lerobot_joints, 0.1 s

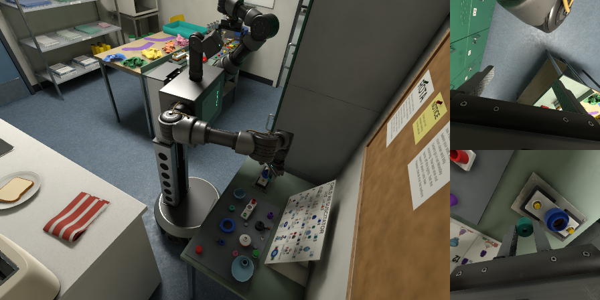R joints 93 -1 -115 81 -66 7 132, 526 -23 844, 0 0 -100, -65 76 0, 29. L joints 140 -11 16 126 83 81 -161, 75 380 1361, -6 14 -99, -99 -12 4, 110. Torso joints 729. Base. Camera 484 -893 1807, -19 69 -69, 93 35 9
{"right_j1.pos": 92.8, "right_j2.pos": -0.9, "right_j3.pos": -114.8, "right_j4.pos": 80.9, "right_j5.pos": -66.0, "right_j6.pos": 6.5, "right_j7.pos": 132.0, "right_grip.pos": 26, "left_j1.pos": 139.9, "left_j2.pos": -10.6, "left_j3.pos": 15.7, "left_j4.pos": 126.4, "left_j5.pos": 82.9, "left_j6.pos": 80.9, "left_j7.pos": -161.4, "left_grip.pos": 100, "t1.pos": 728.7, "forward.pos": 0.0, "left.pos": 0.0, "turn_left.pos": 0.0}

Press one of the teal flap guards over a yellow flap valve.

{"right_j1.pos": 93.2, "right_j2.pos": -8.2, "right_j3.pos": -113.5, "right_j4.pos": 75.4, "right_j5.pos": -67.4, "right_j6.pos": 8.8, "right_j7.pos": 132.2, "right_grip.pos": 0, "left_j1.pos": 139.9, "left_j2.pos": -10.4, "left_j3.pos": 15.7, "left_j4.pos": 126.5, "left_j5.pos": 82.8, "left_j6.pos": 80.8, "left_j7.pos": -161.6, "left_grip.pos": 100, "t1.pos": 729.0, "forward.pos": 0.0, "left.pos": 0.0, "turn_left.pos": 0.0}
